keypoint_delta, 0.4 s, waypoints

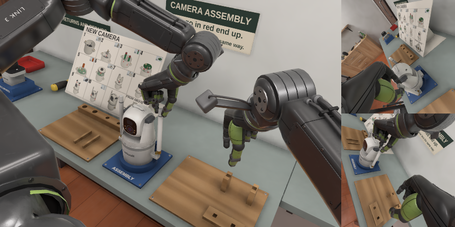R 151 371 431, 1 100 0, -3 0 100, 24, tips 15 20 125, 15 74 126, 6 44 74, -10 41 66, -21 39 59. L 2 388 595, -1 100 -1, 78 0 -62, 1, tips 15 -36 124, 16 -59 125, 7 -45 62, -10 -43 56, -22 -42 51. Base. Camera 608, 4 55 83, 100 -7 0

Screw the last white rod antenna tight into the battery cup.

R500500500500500504500500495t500500500i500500500m500500500r500500500l500500500 L493501509496500503503500498t501487496i502512496m500500500r499500501l501501501 B500500500
